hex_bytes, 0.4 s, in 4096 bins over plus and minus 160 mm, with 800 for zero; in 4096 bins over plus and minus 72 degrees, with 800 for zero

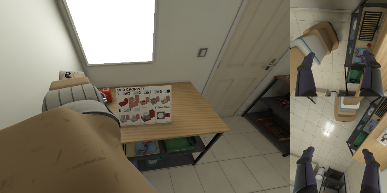R 411 162 11, 0 100 0, -54 0 84, 126, tips 0 -74 146, 0 74 147. L -233 674 206, 6 100 -5, -21 6 98, 126, tips 0 75 146, 0 -74 147. Base. Head 57 40. Camera 722, 0 65 76, 100 0 0

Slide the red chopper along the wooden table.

8008008008008008000008008008008008008008F18A376D7B7843789000800800800800800800800800800800800
